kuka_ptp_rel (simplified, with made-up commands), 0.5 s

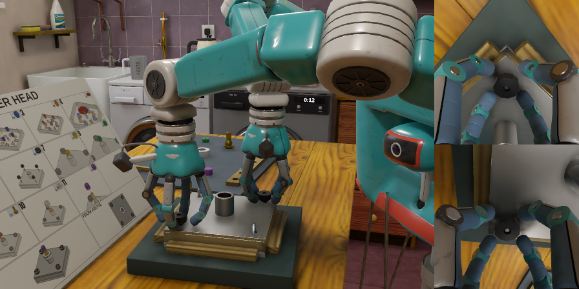R joints 121 41 -101 114 -67 64 -29, 367 -62 78, 1 0 -100, 45 -89 1, 36, tips 0 -25 123, 24 0 123, 0 24 123, -24 0 123. L joints 116 18 -105 61 -55 74 31, 528 -5 76, 0 0 -100, 91 -42 0, 37, tips 0 25 123, 25 0 123, 0 -25 123, -24 0 123. Torso joints 331. Base. Camera 606 666 383, -20 -94 -27, -98 21 -1

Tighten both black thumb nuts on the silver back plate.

R: PTP_REL {A1 -6.30, A2 0.70, A3 7.09, A4 -0.02, A5 -4.38, A6 6.13, A7 -52.40}
R: GRIP(36.3)
L: PTP_REL {A1 4.78, A2 -2.05, A3 -9.51, A4 0.01, A5 10.00, A6 -4.17, A7 52.72}
L: GRIP(36.9)
